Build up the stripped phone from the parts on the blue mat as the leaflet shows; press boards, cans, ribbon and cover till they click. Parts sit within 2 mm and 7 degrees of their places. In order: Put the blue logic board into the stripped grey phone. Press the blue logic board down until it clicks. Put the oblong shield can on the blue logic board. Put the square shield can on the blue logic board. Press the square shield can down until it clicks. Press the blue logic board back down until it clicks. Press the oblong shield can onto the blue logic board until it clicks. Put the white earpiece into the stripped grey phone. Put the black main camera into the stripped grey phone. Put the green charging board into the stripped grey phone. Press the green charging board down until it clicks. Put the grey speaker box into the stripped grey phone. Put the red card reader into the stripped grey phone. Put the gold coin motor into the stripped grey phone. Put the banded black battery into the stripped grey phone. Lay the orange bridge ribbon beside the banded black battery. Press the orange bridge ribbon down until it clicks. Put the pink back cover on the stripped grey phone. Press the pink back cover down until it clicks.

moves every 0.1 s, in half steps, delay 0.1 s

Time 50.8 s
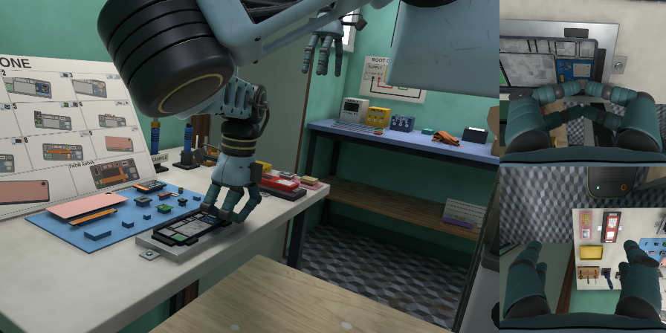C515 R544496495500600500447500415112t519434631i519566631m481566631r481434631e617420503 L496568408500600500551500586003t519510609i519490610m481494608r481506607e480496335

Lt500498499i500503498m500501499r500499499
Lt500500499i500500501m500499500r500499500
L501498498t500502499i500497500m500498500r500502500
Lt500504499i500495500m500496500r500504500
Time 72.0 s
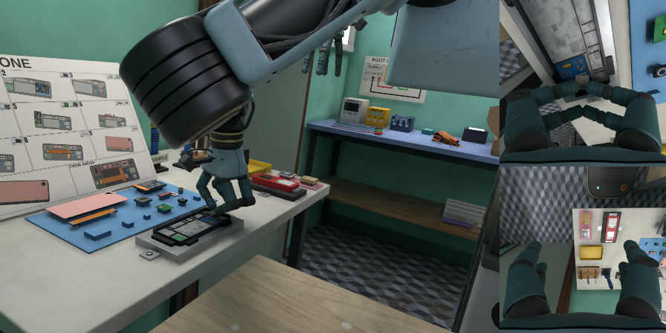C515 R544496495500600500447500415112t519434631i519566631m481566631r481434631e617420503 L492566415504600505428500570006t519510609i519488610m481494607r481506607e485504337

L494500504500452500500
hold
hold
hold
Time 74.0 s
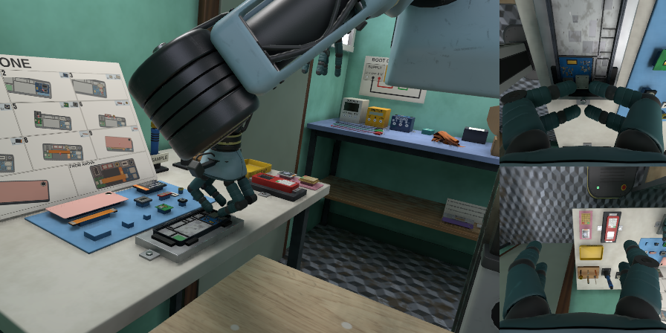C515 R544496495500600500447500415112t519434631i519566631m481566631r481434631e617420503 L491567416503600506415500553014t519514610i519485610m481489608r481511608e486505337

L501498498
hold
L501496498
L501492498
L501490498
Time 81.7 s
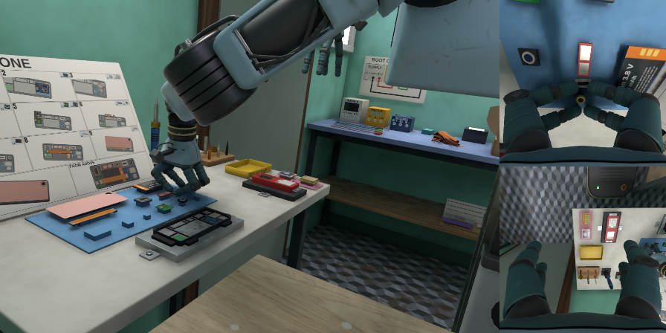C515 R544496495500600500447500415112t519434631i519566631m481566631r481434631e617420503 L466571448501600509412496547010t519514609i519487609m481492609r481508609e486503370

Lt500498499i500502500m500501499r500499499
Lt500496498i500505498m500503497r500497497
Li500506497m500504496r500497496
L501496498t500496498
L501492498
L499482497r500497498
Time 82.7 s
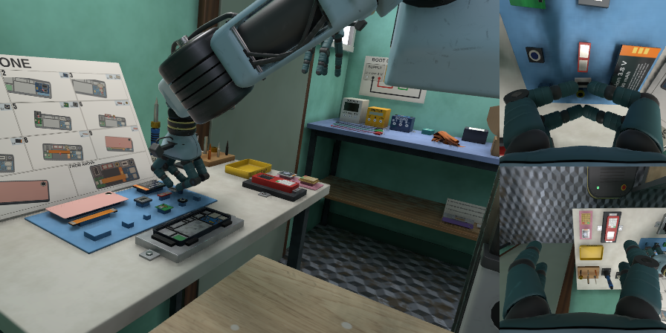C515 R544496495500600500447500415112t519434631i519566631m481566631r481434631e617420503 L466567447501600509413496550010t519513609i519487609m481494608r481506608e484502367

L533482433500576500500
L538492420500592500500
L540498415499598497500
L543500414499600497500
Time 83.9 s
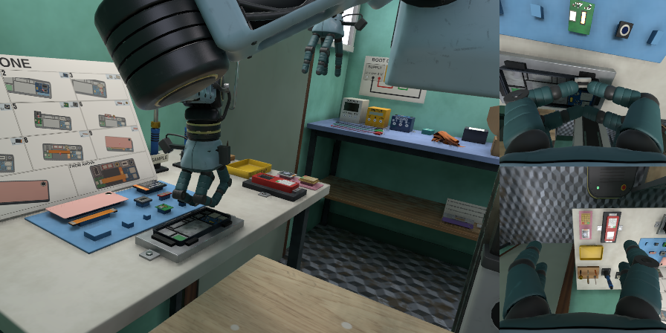C515 R544496495500600500447500415112t519434631i519566631m481566631r481434631e617420503 L484564411509600500543496590010t519513609i519487609m481494608r481506608e479495336

L506510490
L501506496500504500500
hold
L501500498
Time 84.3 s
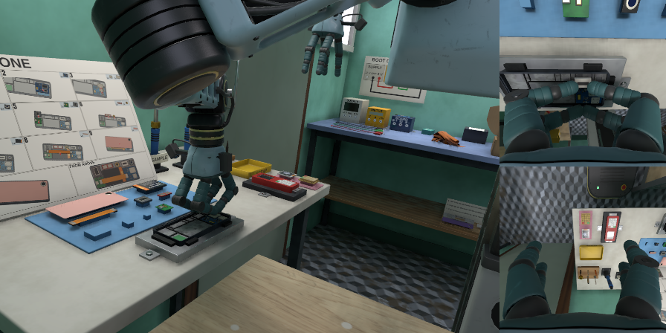C515 R544496495500600500447500415112t519434631i519566631m481566631r481434631e617420503 L486566408509600498553497585010t519513609i519487609m481494608r481506608e479494334

hold
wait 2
L502504501500498500500
L502508501500496500500
L504510501
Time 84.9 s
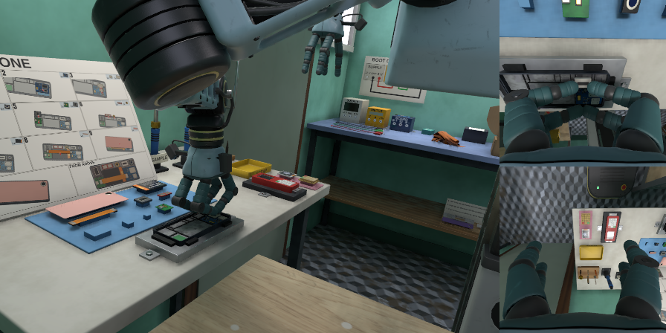C515 R544496495500600500447500415112t519434631i519566631m481566631r481434631e617420503 L486566408509600499552496585010t519513609i519487609m481494608r481506608e479495334

L503508499
L503506499
L501504498
hold
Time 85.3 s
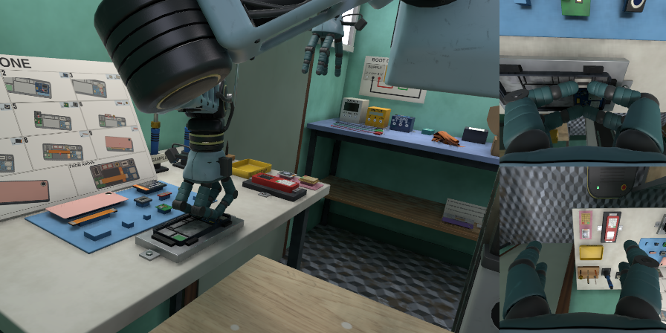C515 R544496495500600500447500415112t519434631i519566631m481566631r481434631e617420503 L486568408509600499551496586010t519513609i519487609m481494608r481506608e479495334

hold
Lt500497499i500504498m500502499r500498499
Lt500499499i500501499m500501499r500499499
Lt500501500i500499500m500499500r500501500
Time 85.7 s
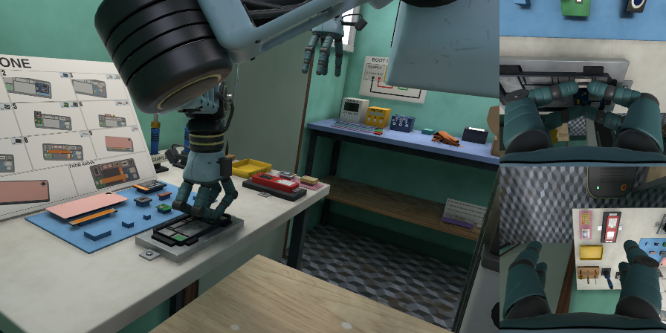C515 R544496495500600500447500415112t519434631i519566631m481566631r481434631e617420503 L486568408509600499551496586010t519513609i519487609m481494608r481506608e480495334

Lt500504500i500496500m500497500r500503500
Lt500504500i500495500m500496500r500504500
L503498499t500502500i500498500m500492500r500507500
hold
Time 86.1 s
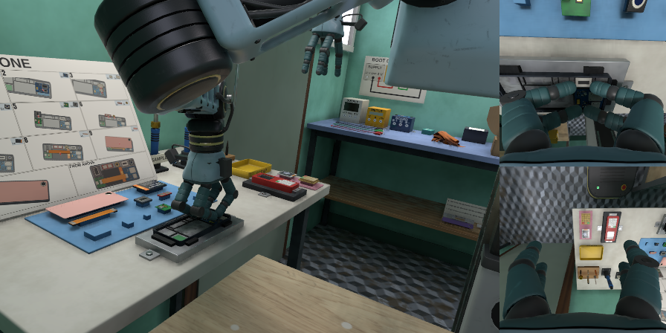C515 R544496495500600500447500415112t519434631i519566631m481566631r481434631e617420503 L486568408509600499551496586016t519516609i519484609m481491608r481509608e480495334

Lr500505501
hold
L501498498
L501496498
L501492498
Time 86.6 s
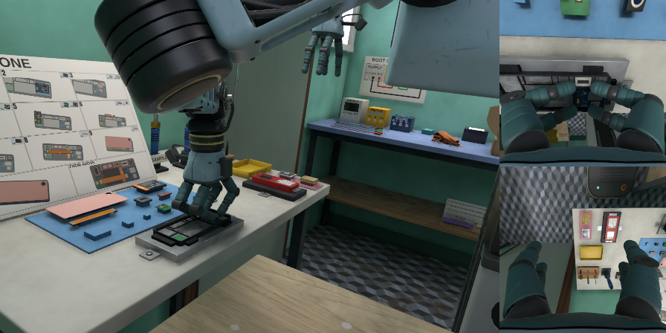C515 R544496495500600500447500415112t519434631i519566631m481566631r481434631e617420503 L486568408509600499551496586016t519516609i519484609m481485609r481515609e480495334

L500490500
L500490500
L501492498
L501494498
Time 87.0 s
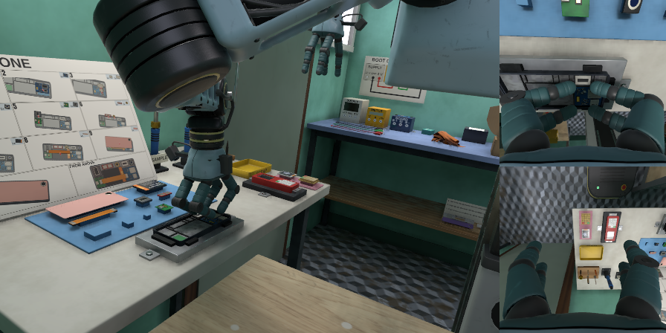C515 R544496495500600500447500415112t519434631i519566631m481566631r481434631e617420503 L486566408509600499551496586016t519516609i519484609m481485609r481515609e479495334

hold
hold
hold
L498496506499486502500r500499500
L495496513499472502500t500499500r500500501
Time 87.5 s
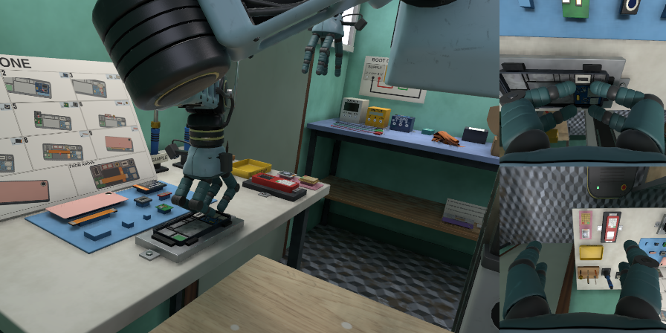C515 R544496495500600500447500415112t519434631i519566631m481566631r481434631e617420503 L486566408509600499551496586016t519516609i519484609m481485609r481515609e479495334

L488496525501450503500r500500501
L484498536500432504500r500501500
L477498547500414506500r500500499
L475498553498402506500
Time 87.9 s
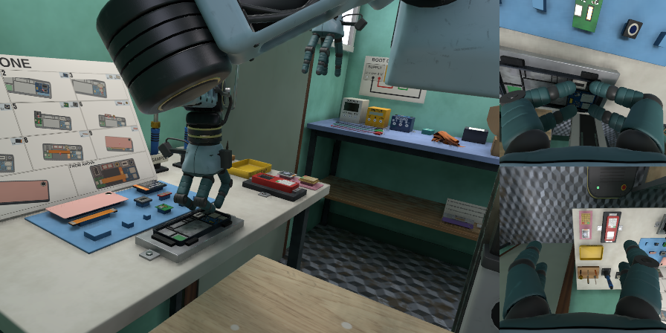C515 R544496495500600500447500415112t519434631i519566631m481566631r481434631e617420503 L484565412508600501528497596015t519515609i519484609m481485609r481515610e479496337

L472498556498396506500
L471498557498394506500
L473500558498392506500
L473498558496394505500r500500501
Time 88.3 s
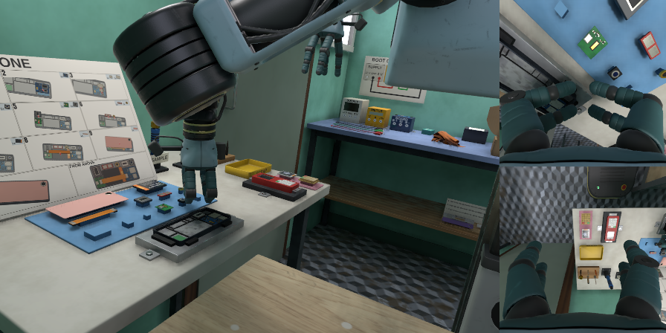C515 R544496495500600500447500415112t519434631i519566631m481566631r481434631e617420503 L479565422504600502469499595015t519515609i519484609m481485609r481515609e481500345

L476498551496404505500
L478500545497416503500
L485506533497440503500
L492512520499460502500
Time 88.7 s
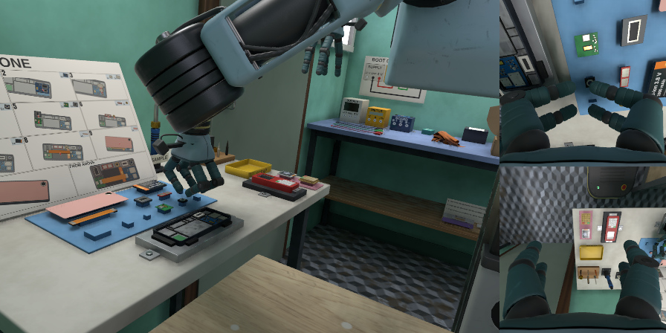C515 R544496495500600500447500415112t519434631i519566631m481566631r481434631e617420503 L474565431501600501422500562015t519515609i519484609m481485609r481515609e483503355

L497516507499480502500
L499516502
L501514498
L501512498
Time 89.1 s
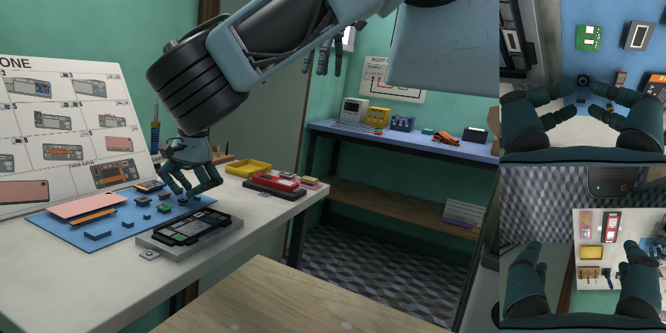C515 R544496495500600500447500415112t519434631i519566631m481566631r481434631e617420503 L473568434500600500412500547015t519515609i519484609m481485609r481515609e484504359

hold
hold
hold
hold
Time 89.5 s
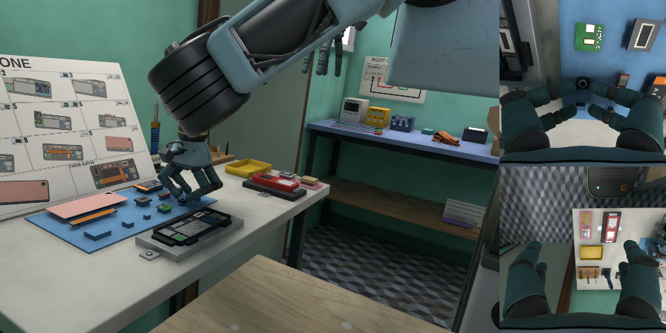C515 R544496495500600500447500415112t519434631i519566631m481566631r481434631e617420503 L473569434500600500412500547015t519515609i519484609m481485609r481515609e485504359

hold
Lt500495500i500505501m500504501r500495500
hold
Lt500495500m500505501r500495500
Lt500495500i500505500m500505500r500495500
Lt500495500i500505500m500505500r500495500
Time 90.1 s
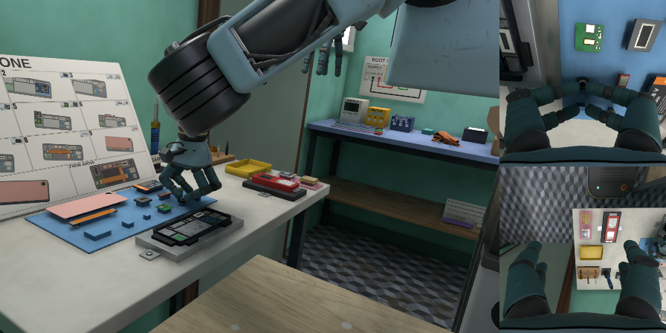C515 R544496495500600500447500415112t519434631i519566631m481566631r481434631e617420503 L473569434500600500412500547005t519510609i519489610m481489610r481510609e485504359

Lt500500499i500501500m500505500r500495500
Lt500498498i500502498m500501499r500499499
Lt500497497i500505496m500502497r500498497
Lt500495497i500506495m500504496r500496496
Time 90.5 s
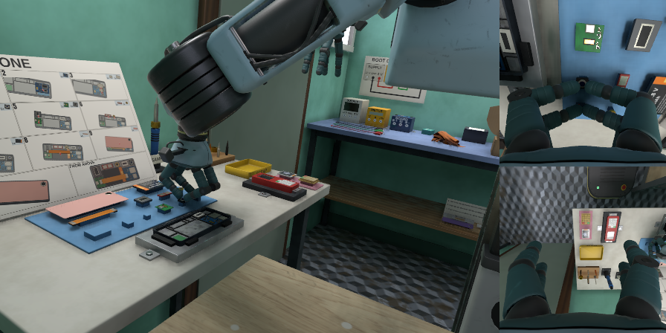C515 R544496495500600500447500415112t519434631i519566631m481566631r481434631e617420503 L473569434500600500412500547005t519510610i519489610m481492609r481507609e485504359

hold
L501496498m500503498r500497498
L501490498
L501480496
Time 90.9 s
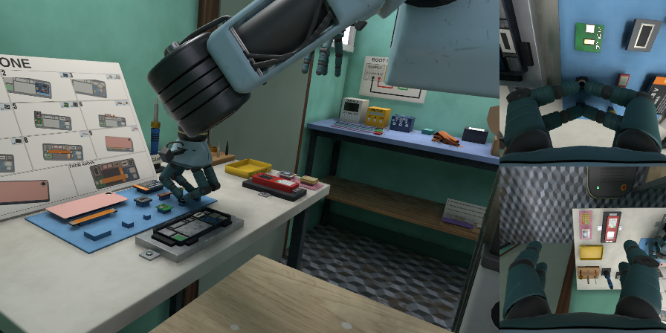C515 R544496495500600500447500415112t519434631i519566631m481566631r481434631e617420503 L473569434500600500412500547005t519509609i519488610m481493608r481506608e485504359

L505470493
L519470479500502500500
L540476458500506500500
L556486438500510500500
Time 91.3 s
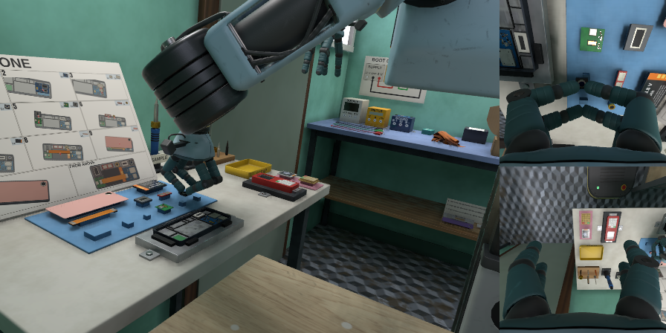C515 R544496495500600500447500415112t519434631i519566631m481566631r481434631e617420503 L475564431500600500412500548005t519509609i519488610m481493608r481506608e483504355

L566494429500510500500
L559502437501508498500
L544512453499506497500
L525514473
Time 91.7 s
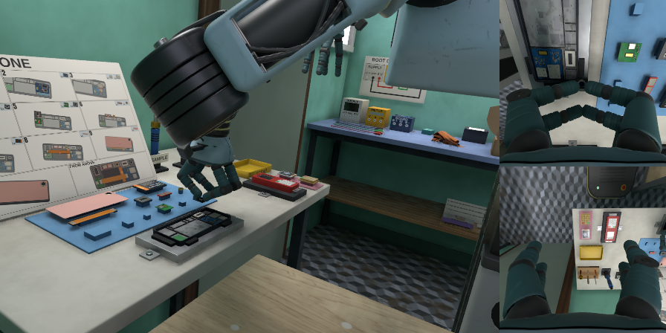C515 R544496495500600500447500415112t519434631i519566631m481566631r481434631e617420503 L485564422499600501415499552005t519509609i519488610m481493608r481506608e484504346

L511510487
L504506495
hold
hold
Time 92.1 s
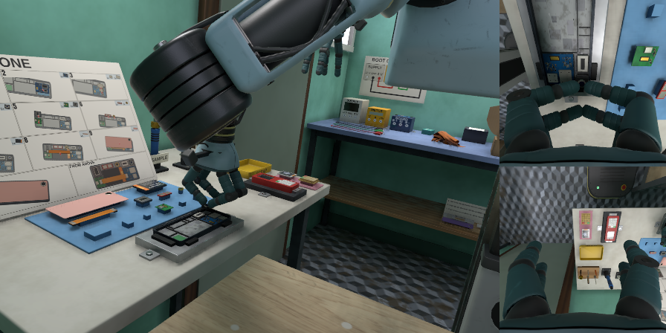C515 R544496495500600500447500415112t519434631i519566631m481566631r481434631e617420503 L487566420500600500415500553005t519509609i519488610m481493608r481506608e485505343

hold
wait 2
L502502501500504500500
L502504501500508500500
L502506501
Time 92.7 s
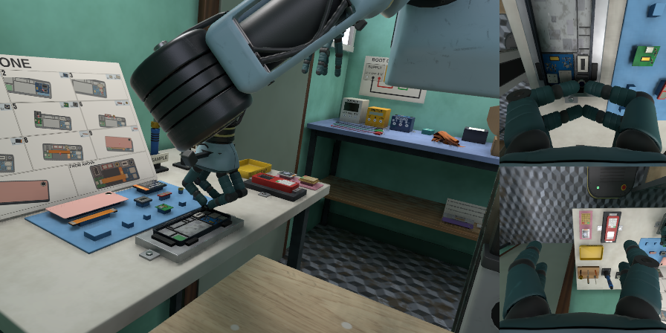C515 R544496495500600500447500415112t519434631i519566631m481566631r481434631e617420503 L487566420500600500416500555005t519509609i519488610m481493608r481506608e485505344

L501506498502504501500
L501506498
hold
L501502498
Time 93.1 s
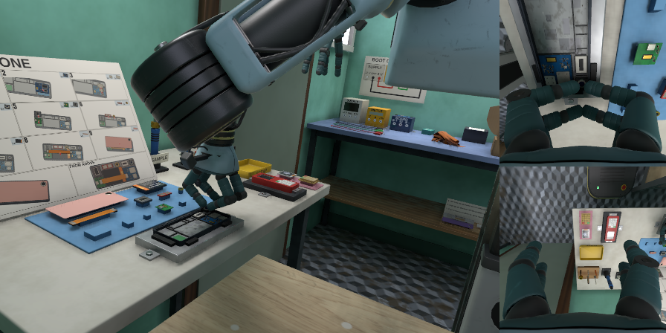C515 R544496495500600500447500415112t519434631i519566631m481566631r481434631e617420503 L487567420500600500417500556005t519509609i519488610m481493608r481506608e485505343

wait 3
Lt500498499i500504498m500501499r500499499
Lt500501500i500501500m500501500r500500501
Lt500502500i500498500m500498500r500502500
Lt500505500i500495500m500496500r500504500
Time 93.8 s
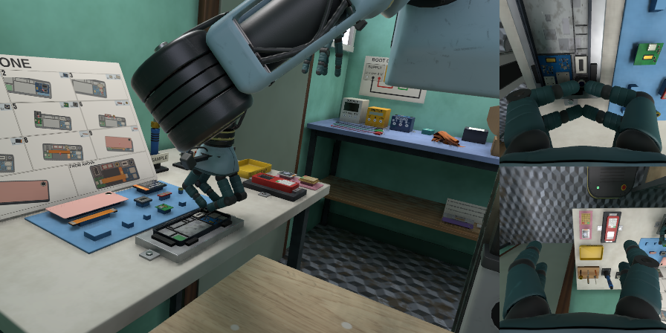C515 R544496495500600500447500415112t519434631i519566631m481566631r481434631e617420503 L487567420500600500417500556005t519510610i519488610m481493608r481506608e485505343

Li500496500m500494500r500506500
Li500498499r500506500
Li500500499m500496501
Li500501499
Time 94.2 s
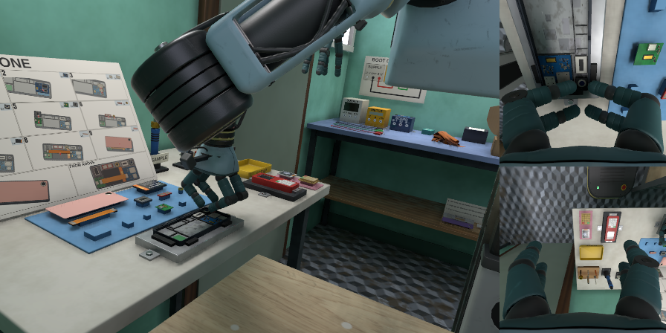C515 R544496495500600500447500415112t519434631i519566631m481566631r481434631e617420503 L487567420500600500417500556013t519514610i519485610m481488608r481511608e485505343

L501498498r500501501
L501496498
L501494498
L503490499
L503490499
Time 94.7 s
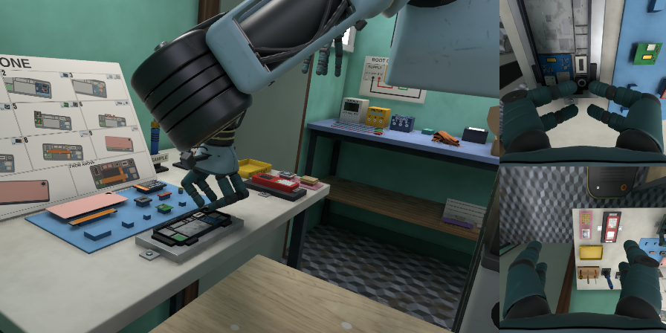C515 R544496495500600500447500415112t519434631i519566631m481566631r481434631e617420503 L487567420500600500417500556013t519514610i519485609m481486609r481514609e485505343

L501490498
L501492498
hold
hold
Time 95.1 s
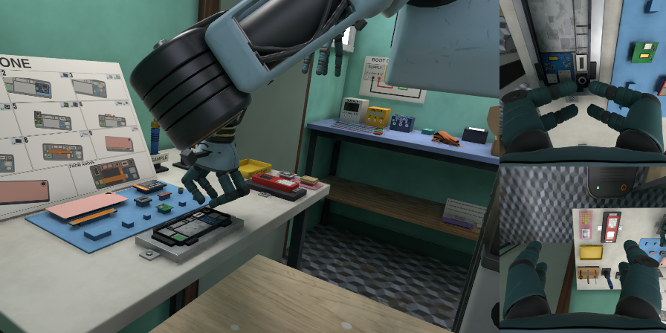C515 R544496495500600500447500415112t519434631i519566631m481566631r481434631e617420503 L487565420500600500417500556013t519514610i519486609m481486609r481514609e484505343

hold
L485498500t500506500i500495500m500494500r500506500
L466498504i500494500
L441498509500498500500i500495500
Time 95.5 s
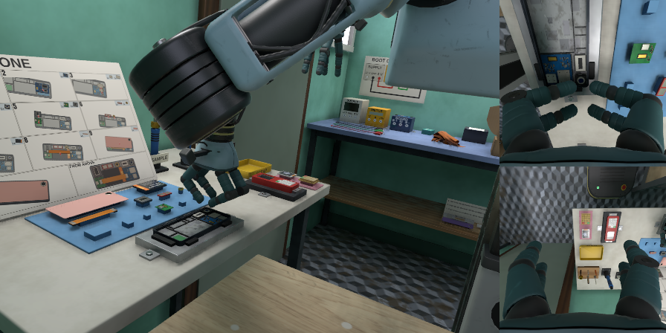C515 R544496495500600500447500415112t519434631i519566631m481566631r481434631e617420503 L486565420500600500417500556017t519517610i519484609m481484609r481516609e484505343

L425498511500496500500m500497500
L418500513500494500500
L420502512
L441508509
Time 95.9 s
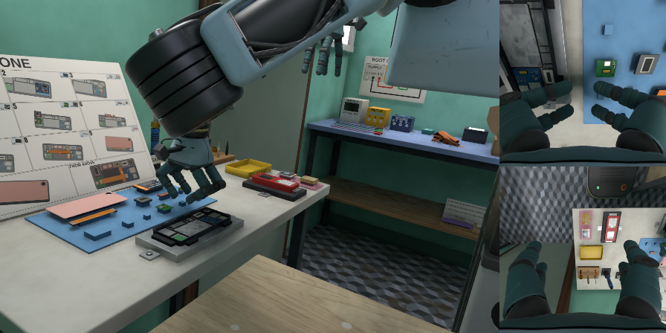C515 R544496495500600500447500415112t519434631i519566631m481566631r481434631e617420503 L471565423501600500416501554024t519520610i519480609m481480609r481520609e482502347

L461512506501498503500
L482518502
L494520498
L501518498
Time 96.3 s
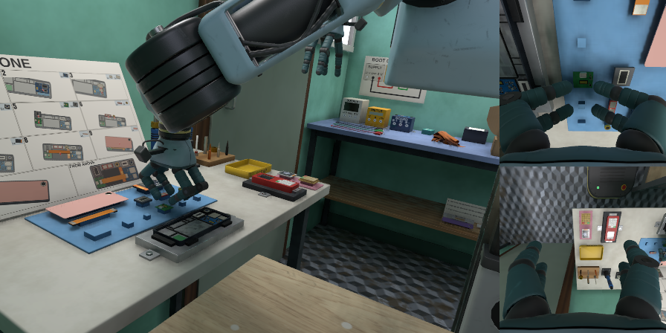C515 R544496495500600500447500415112t519434631i519566631m481566631r481434631e617420503 L466568424500600500415500553024t519520610i519480609m481480609r481520609e482502349

L501514498
hold
hold
hold
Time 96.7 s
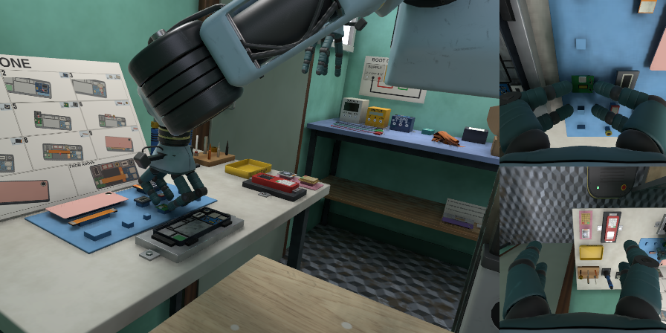C515 R544496495500600500447500415112t519434631i519566631m481566631r481434631e617420503 L466570424500600500415500553024t519520610i519480609m481480609r481520609e482503349

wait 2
Lt500494500i500505500m500505500r500495500
hold
Li500505500m500505500r500495500
Lt500494500i500505500m500505500r500495500
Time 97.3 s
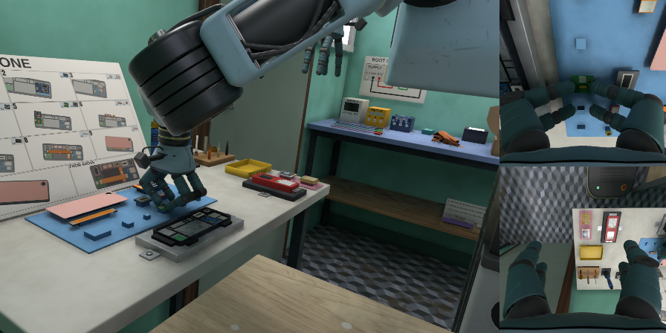C515 R544496495500600500447500415112t519434631i519566631m481566631r481434631e617420503 L466570424500600500415500553016t519515610i519484610m481484609r481515609e482503349

Lt500499499i500500499m500505500r500495499
Li500500499m500505500r500495500
Lm500505500r500495500
Lm500505500r500495500
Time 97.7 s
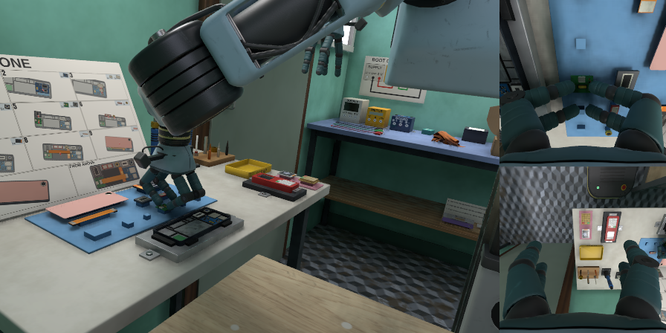C515 R544496495500600500447500415112t519434631i519566631m481566631r481434631e617420503 L466570424500600500415500553016t519515609i519483610m481489609r481511609e482502349

Lm500505500r500495500
Lm500505500r500495500
Lt500498499i500503498m500501498r500499498
Lt500497498i500506497m500503497r500497497
L501496498m500503496r500497496
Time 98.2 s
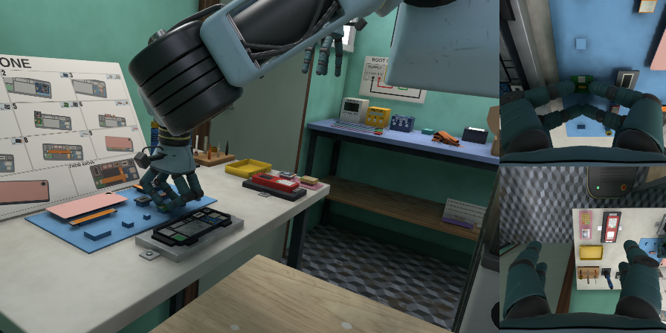C515 R544496495500600500447500415112t519434631i519566631m481566631r481434631e617420503 L466570423500600500415500553015t519515609i519483609m481493609r481506609e482503349

L501490498t500496498
L501482496
L501474496r500497498
L507472481
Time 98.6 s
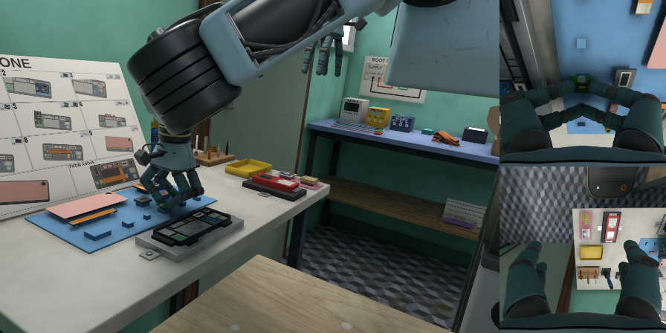C515 R544496495500600500447500415112t519434631i519566631m481566631r481434631e617420503 L466568423500600500415500553015t519514609i519483610m481494608r481506608e482502349

L516474459
L527484431
L535492411
L541496400
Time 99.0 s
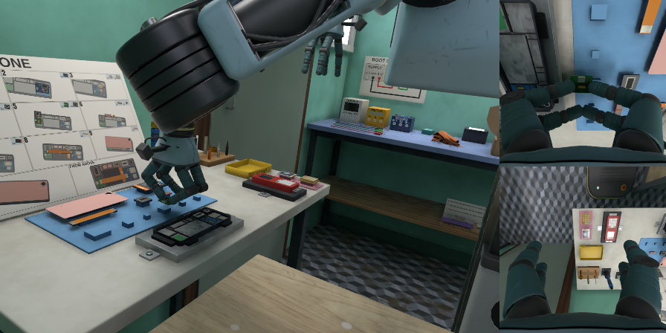C515 R544496495500600500447500415112t519434631i519566631m481566631r481434631e617420503 L469564416499600501415499553015t519514609i519483610m481494608r481506608e481501342

L544498395
L541500400
L536502409
L528506429
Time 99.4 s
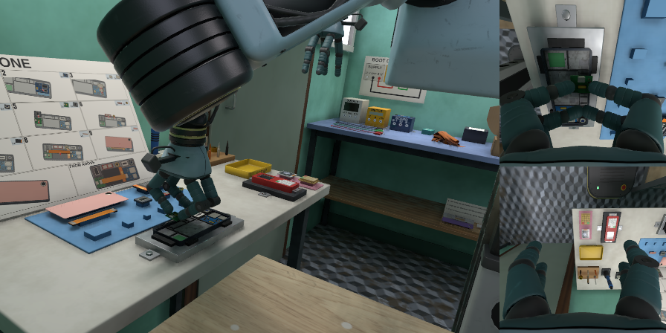C515 R544496495500600500447500415112t519434631i519566631m481566631r481434631e617420503 L477564397499600501415499553015t519514609i519483610m481494608r481506608e485496322

L519510452
L512512475
L507510488
hold
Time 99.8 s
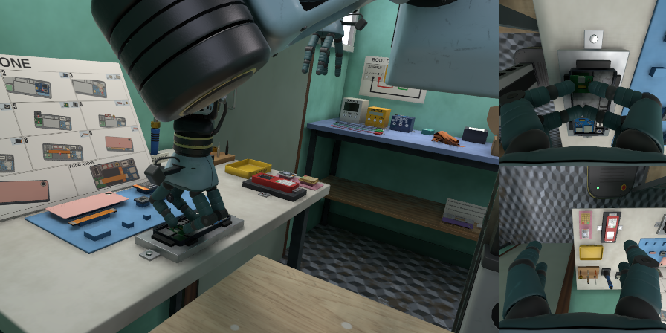C515 R544496495500600500447500415112t519434631i519566631m481566631r481434631e617420503 L479566391500600500415499553015t519514609i519483610m481494608r481506608e486493317

L501502498
Li500507495
hold
hold
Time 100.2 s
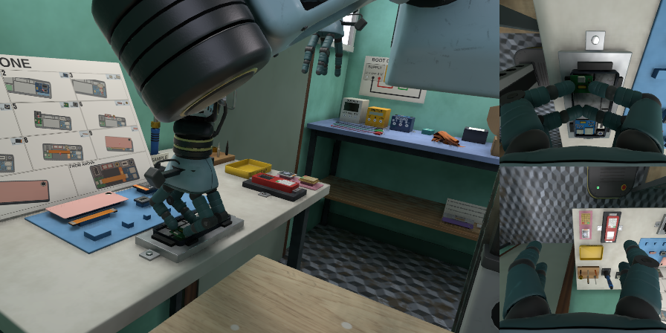C515 R544496495500600500447500415112t519434631i519566631m481566631r481434631e617420503 L479566391500600500415500553015t519514609i519483610m481494608r481506608e487494317

hold
L500502500500498500500
L497504501500496500500t500498499i500503499m500504498r500496498
L497506501
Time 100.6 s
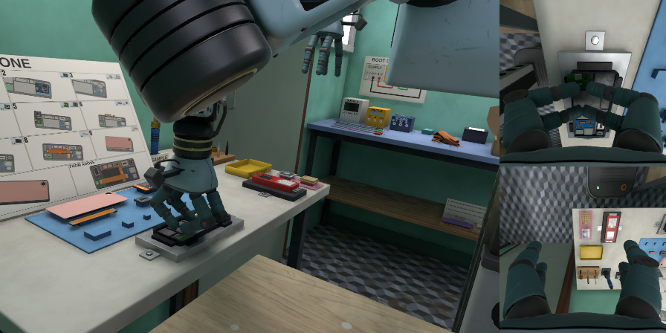C515 R544496495500600500447500415112t519434631i519566631m481566631r481434631e617420503 L479567391500600500415500552005t519511607i519489605m481494608r481506608e487494317

Lt500497502i500502504m500502502r500498502
Lt500497502m500502501r500498501
L503500499t500497502i500503503
Lt500496500i500504501r500498499
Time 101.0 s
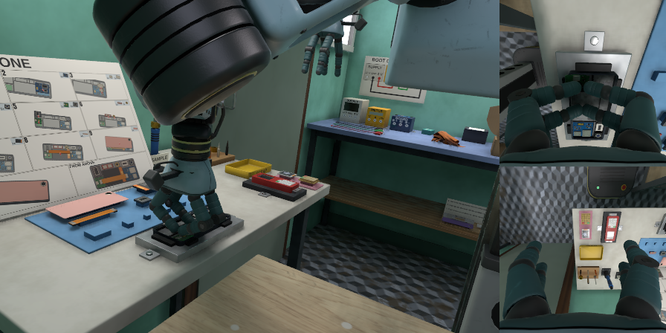C515 R544496495500600500447500415112t519434631i519566631m481566631r481434631e617420503 L478567391500600500414500552001t519508609i519491609m481493610r481506610e487494317

Li500505500
Lt500499499i500502498m500504497r500496497
Lt500499499i500502498m500505497r500495497
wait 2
L501494498m500504497r500497497
L501492498t500501499i500499499m500500498r500500498
L500490500t500505500i500495500m500494499r500506499
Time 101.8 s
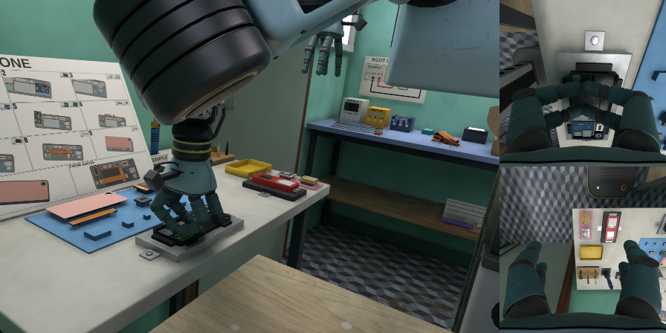C515 R544496495500600500447500415112t519434631i519566631m481566631r481434631e617420503 L479567391500600500414500552000t519506609i519493609m481494610r481506610e487494317

L503490499t500507500i500493500m500491499r500509499
L509492495503500497500t500506501m500492500r500508500
L514494491509502495500m500495500
L519498490509502495500t500502500m500498500
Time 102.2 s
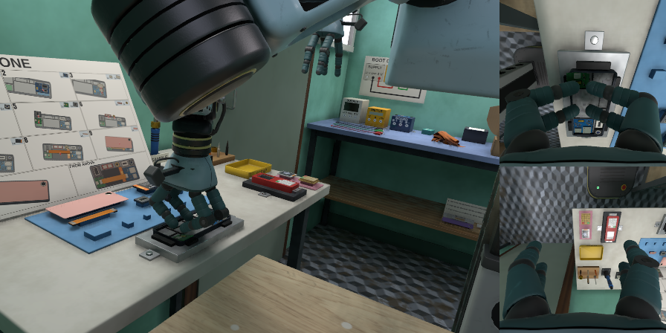C515 R544496495500600500447500415112t519434631i519566631m481566631r481434631e617420503 L479565391501600501414500552010t519513609i519487609m481486609r481514609e487493315

L519498490509502495500
Lm500501500r500499500
L506500496r500499500
hold
